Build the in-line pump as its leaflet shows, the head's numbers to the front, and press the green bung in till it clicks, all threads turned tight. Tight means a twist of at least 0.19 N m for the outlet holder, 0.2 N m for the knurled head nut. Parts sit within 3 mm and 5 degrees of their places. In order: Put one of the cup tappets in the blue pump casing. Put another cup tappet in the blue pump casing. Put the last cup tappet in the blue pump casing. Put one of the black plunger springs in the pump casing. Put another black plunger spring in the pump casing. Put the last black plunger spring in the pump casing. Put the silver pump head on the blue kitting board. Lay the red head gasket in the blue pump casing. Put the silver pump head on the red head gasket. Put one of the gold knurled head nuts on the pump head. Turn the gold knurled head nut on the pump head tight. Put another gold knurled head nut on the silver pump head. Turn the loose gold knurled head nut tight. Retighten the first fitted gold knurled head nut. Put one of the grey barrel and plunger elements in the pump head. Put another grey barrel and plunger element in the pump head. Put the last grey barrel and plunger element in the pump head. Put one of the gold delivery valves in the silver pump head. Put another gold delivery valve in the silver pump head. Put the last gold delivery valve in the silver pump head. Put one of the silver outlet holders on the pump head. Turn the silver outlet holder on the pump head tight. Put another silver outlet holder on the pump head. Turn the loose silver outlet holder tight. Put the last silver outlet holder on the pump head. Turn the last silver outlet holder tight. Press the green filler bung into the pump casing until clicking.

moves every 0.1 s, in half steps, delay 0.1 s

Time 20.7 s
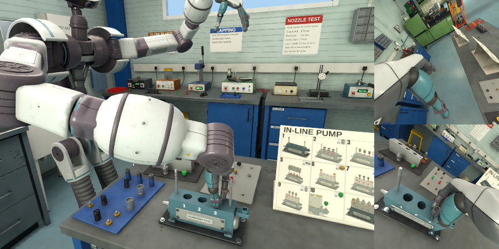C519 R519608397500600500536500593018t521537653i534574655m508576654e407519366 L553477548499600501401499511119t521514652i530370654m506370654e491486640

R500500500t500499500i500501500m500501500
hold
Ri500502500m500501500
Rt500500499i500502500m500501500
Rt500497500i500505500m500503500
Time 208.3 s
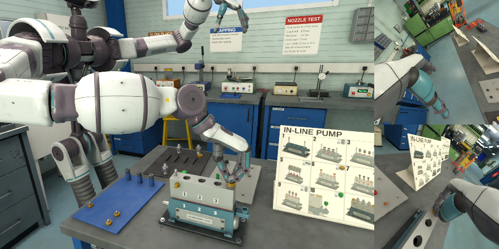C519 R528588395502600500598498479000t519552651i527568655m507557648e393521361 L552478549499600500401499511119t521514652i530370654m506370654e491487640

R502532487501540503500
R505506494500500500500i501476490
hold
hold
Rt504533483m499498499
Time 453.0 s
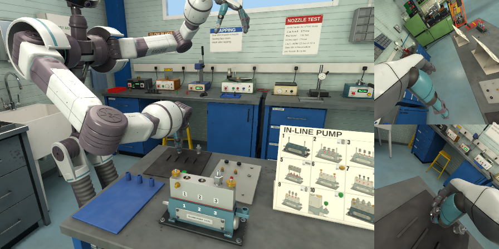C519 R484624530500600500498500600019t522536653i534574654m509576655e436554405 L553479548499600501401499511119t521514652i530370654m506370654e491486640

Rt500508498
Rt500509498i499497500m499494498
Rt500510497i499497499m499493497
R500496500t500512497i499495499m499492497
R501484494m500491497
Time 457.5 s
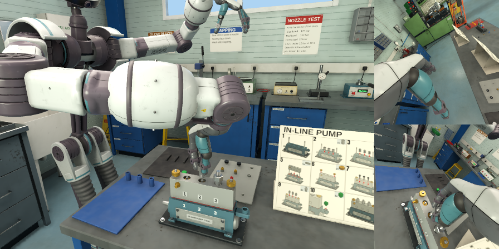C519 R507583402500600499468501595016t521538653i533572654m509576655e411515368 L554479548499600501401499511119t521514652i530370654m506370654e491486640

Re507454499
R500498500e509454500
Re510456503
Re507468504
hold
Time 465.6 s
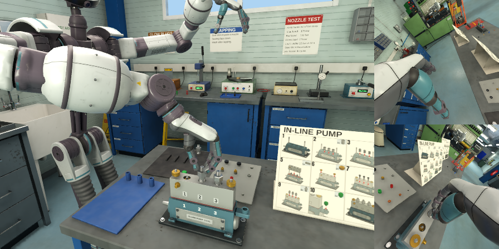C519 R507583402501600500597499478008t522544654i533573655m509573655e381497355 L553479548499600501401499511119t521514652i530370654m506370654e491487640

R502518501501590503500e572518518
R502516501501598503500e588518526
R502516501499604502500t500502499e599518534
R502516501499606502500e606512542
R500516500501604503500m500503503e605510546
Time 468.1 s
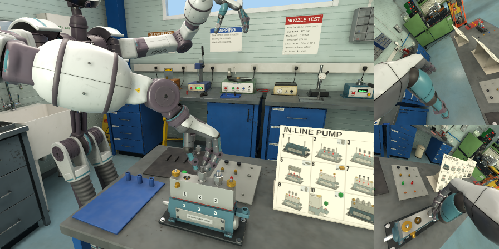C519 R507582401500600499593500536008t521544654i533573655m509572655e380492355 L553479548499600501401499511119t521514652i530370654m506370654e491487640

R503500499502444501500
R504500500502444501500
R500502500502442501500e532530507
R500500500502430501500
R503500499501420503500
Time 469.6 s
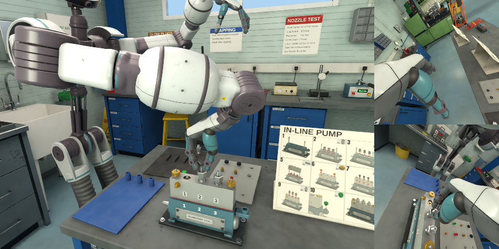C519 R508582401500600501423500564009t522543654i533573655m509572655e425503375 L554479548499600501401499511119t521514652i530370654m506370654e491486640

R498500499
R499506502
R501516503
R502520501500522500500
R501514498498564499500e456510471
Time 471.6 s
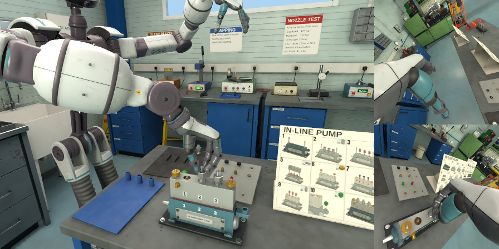C519 R507583402500600500597500523008t521543653i533573655m509571654e381492355 L553479548499600500401499511119t521514652i530370654m506370654e491486640

R498518499499560502500m500507504e490562497
R498516499502566501500e498566499
R498516499502570501500t501502500m500508504e514550503
R498518499499578502500e538532510
R500516500499588502500e559520516
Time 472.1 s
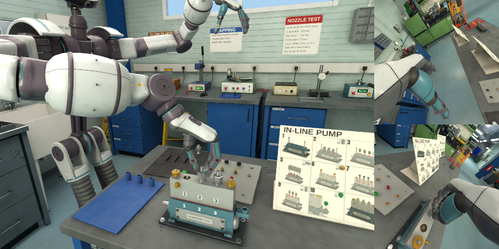C519 R507583402501600500595500470008t522544653i533573655m509572655e380504355 L553479548499600501401499511119t521514652i530370654m506370654e491487640

R501516498499596502500e578520523
R501518498501602503500e593522529
R501518498501604503500e603516536
R499516497500606504500m501507503e604514543
R499516497498606504500e599520548
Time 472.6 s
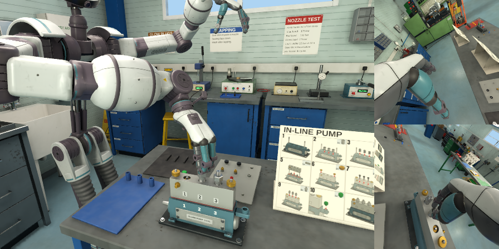C519 R507583402501600501525501403008t522544653i533573655m509572654e405508364 L553479548499600501401499511119t521514652i530370654m506370654e491486640

R498516499498602504500e594496549
R498506499500570504500e568472534
R500494500t499501499e530464515
R497494496499472502500e485468490
R497494496500424500500
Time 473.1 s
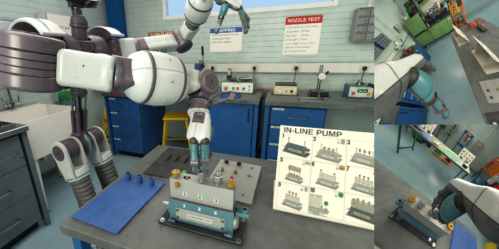C519 R508582402500600500485500401010t522545653i533573655m510578657e417503370 L554479548499600501401499511119t521514652i530370654m506370654e491486640

R495500497500402500500t500499500m499497499
R494502499500396500500m499494497
R496502498501394498500
R499502497503394499500e395492460
R499502497503400499500
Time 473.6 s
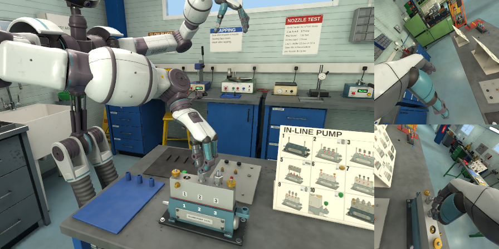C519 R507582402499600499564500423009t522544653i533573655m509573655e399500361 L553478548500600500401500511119t521514652i530370654m506370654e491486640

R498502499504406497500m500499500e416490476
R499500497504414497500
R499500497504426497500
R499502497504434497500e470488494
R499504497503436499500
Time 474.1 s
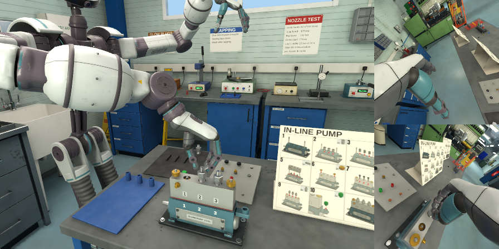C519 R507582402499600499600501497008t522544653i533573655m509572655e380496355 L553478548500600500401499511119t521514652i530370654m506370654e491486640

R501500498503440499500
R502500496503446499500
R502500496503448499500
R501500498502446501500e514506503
R501500498502444501500
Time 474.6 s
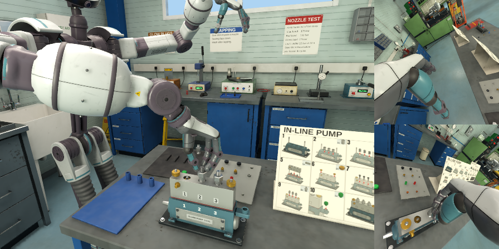C519 R507582401500600499588500548008t522544653i533573655m509572655e381496355 L553478548500600501401499511119t521514652i530370654m506370654e491486640

R503500499502444501500e526520506
R502502501502444501500
R503500499502436501500
R500502500501424503500e561528517
R503500499501414503500
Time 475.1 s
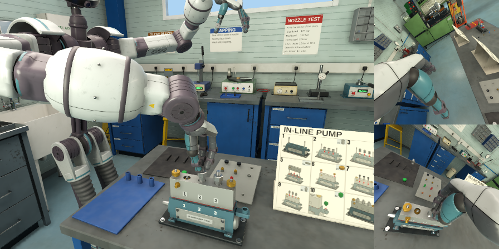C519 R507582401501600499547500588008t522544653i533573655m509572655e390502358 L553478548499600501401499511119t521514652i530370654m506370654e491486640

R504500500501404503500e595516534
R502502501501398503500
R504500502499396502500e607504549
R503500504498396504500
R501498503498394504500e597492556
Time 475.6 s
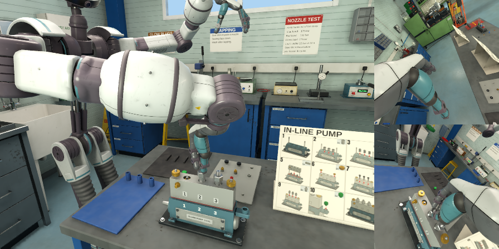C519 R507582401502600501466500594008t522544653i533573655m509572655e410505366 L554478548499600501401499511119t521514652i530370654m506370654e491486640

R501500503498408504500
R502498501496448503500
R500500500496482503500t500500501
hold
hold
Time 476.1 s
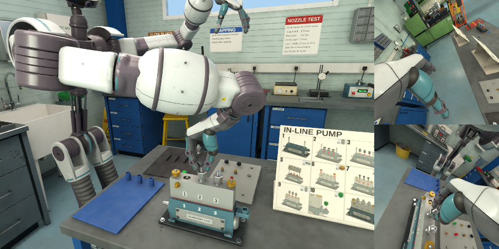C519 R507582401501600501423500564009t521543654i533573655m509572655e424504375 L553478548499600501401499511119t521514652i530370654m506370654e491486640

Rt500501500
R502500501
hold
hold
R500502500
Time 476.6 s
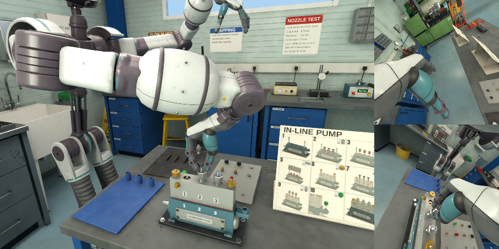C519 R508582401500600500423500564009t522543654i533573655m509572655e425504375 L554479548499600501401499511119t521514652i530370654m506370654e491486640

hold
hold
R500510500
R500520500500508500500
R500518500500544500500e475508483
R499514497500582500500t500500499e445508463
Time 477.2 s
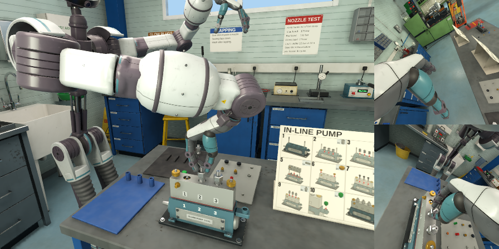C519 R508583402500600500427500568008t522543654i533573655m509571653e423505374 L553478548499600501401499511119t521514652i530370654m506370654e491486640

R497512496500600500500e420508451
R497512496500604500500m500503502e405506448
R498512495501606498500t500502500m501504503e395500450
R498512495501604498500e394494453
R497512496501598498500t499503500m501505504e403488462
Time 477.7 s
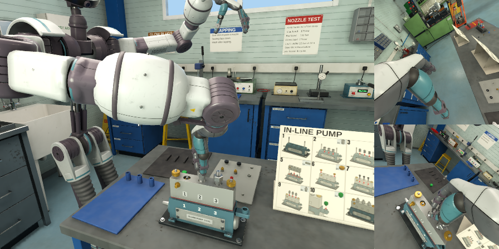C519 R508584402500600499510501599009t522542653i533573655m509570653e399504361 L553479548499600500401499511119t521514652i530370654m506370654e491486640

R496514498501592498500m500505504e414484470
R497512496501580498500t500503499m500506504e430478478
R496514498503568499500t500503499m500506504e449476486
R496514498503560499500e464474491
R496514498500556500500m501507505e474470494
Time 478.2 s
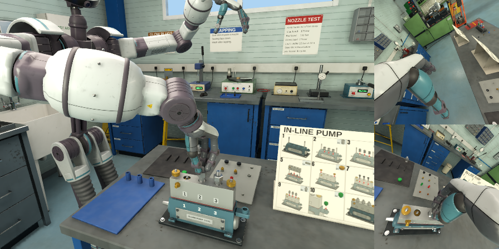C519 R507584402500600500575500566008t521543653i533573655m509571653e384497356 L553479548499600500401499511119t521514652i530370654m506370654e491486640

R498514499500554500500t501503499e484470496
R498516499500552500500e487486498
R496516500502552501500m501508505e486514497
R496516500502552501500e484538496
R496518500501556503500m500508504e492548498
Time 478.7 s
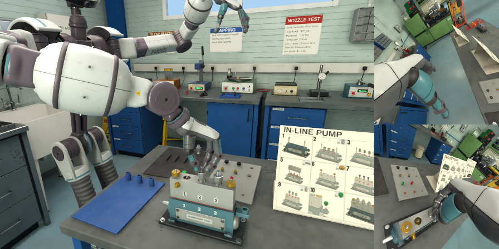C519 R507583402501600500596499527008t521543653i533573655m509571654e380494355 L553478548500600500401499511119t521514652i530370654m506370654e491486640

R498518499499564502500t501503499m500508504
R498518499499568502500
R500518500500574500500
R500518500502584501500e552520513
R500518500501592503500e573516519
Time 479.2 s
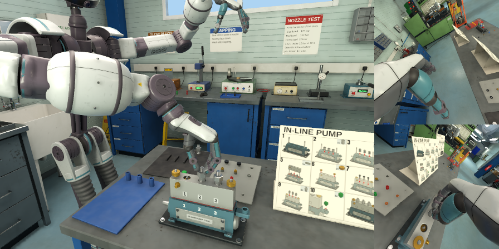C519 R507583402501600500595499468008t521544653i533573655m509572655e382502355 L553478548499600501401499511119t521514652i530370654m506370654e491486640

R501518498501600503500t500502500e591518528
R501518498501604503500e601524535
R500518500500606504500e602526542
R500518500500606504500t500502500e600532546
R500518500500604504500t500501500e596514549
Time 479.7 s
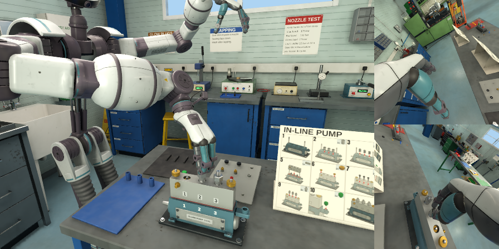C519 R507583402502600501533500405008t521544653i533573655m509572655e404507363 L553479548499600501401499511119t521514652i530370654m506370654e491486640

R498512499500584504500m501507503e579484542
R500500500498544504500e544468524
R498494499499494502500e504468500
R497496496499442502500t500499500e462468477
R497498496500410500500m500501500
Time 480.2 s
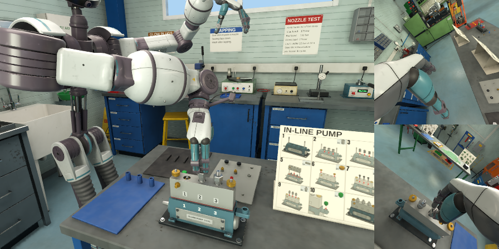C519 R508583402500600500480500402010t522545653i533573655m510577657e418503370 L554479548499600501401499511119t521514652i530370654m506370654e491486640

R496498498501398498500m499494498
R494504499500396500500m499493497
R496504498501394498500
R501502498503396499500e397492464
R499502497503402499500
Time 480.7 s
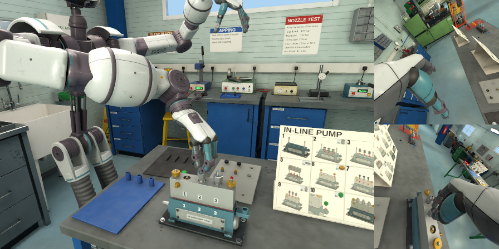C519 R507583402499600499565500424009t522544653i533573655m509573655e396499360 L553478548500600500401500511119t521514652i530370654m506370654e491486640

R499500497504410497500e427490481
R499500497504422497500
R499500497504432497500
R498504499504436500500
R503500499503440499500e492486498
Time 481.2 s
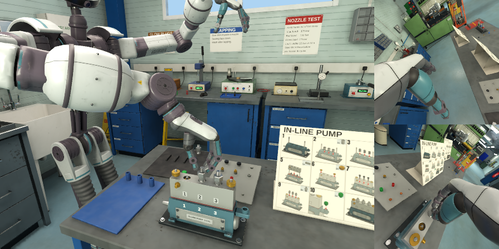C519 R507583402499600499600501493009t522544653i533573655m509572655e381496355 L553478548500600500401500511119t521514652i530370654m506370654e491486640

R504500497503444499500
R502500496503446499500
R501500498502448501500
R501500498502446501500e518508505
R500502500502444501500
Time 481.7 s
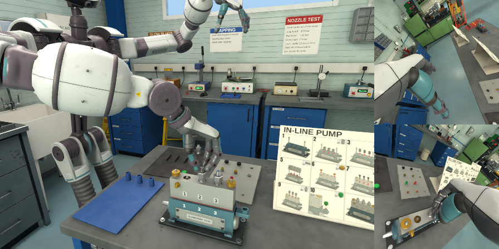C519 R507582401500600499590501544009t522544653i533573655m509572655e381495355 L553478548499600501401499511119t521514652i530370654m506370654e491486640

R503500499502444501500
R502502501504440502500
R503500499502428501500e554526514
R503500499501418503500
R503500499501408503500
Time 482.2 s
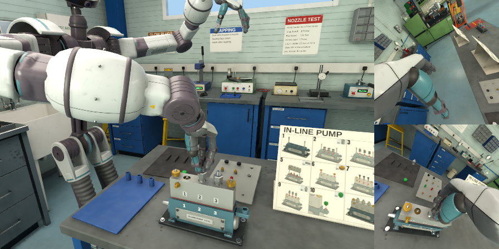C519 R507582401501600500552500586009t522544653i533573655m509572655e389501357 L553478548500600501401499511119t521514652i530370654m506370654e491486640

R504500502501400503500e601514540
R503500504498396504500
R504500502498396504500e607500554
R501502503498396504500
R501498503496398503500e588492553
